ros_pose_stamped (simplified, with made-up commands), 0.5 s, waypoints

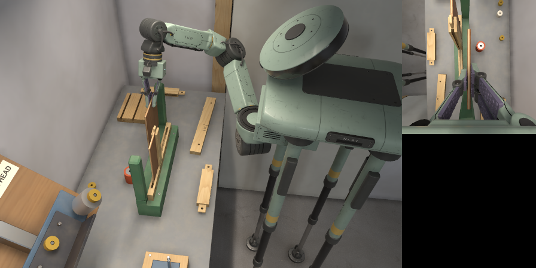R 596 13 286, -1 36 -93, 100 9 2, 5. Base. Camera 229 880 1059, 15 -69 -71, -97 -22 1
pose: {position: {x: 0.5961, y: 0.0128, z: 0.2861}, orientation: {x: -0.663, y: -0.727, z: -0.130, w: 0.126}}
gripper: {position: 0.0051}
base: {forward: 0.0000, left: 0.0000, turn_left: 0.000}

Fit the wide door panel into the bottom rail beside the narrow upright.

pose: {position: {x: 0.5636, y: 0.0103, z: 0.2789}, orientation: {x: -0.654, y: -0.731, z: -0.130, w: 0.144}}
gripper: {position: 0.0000}
base: {forward: 0.0000, left: -0.0003, turn_left: 0.000}
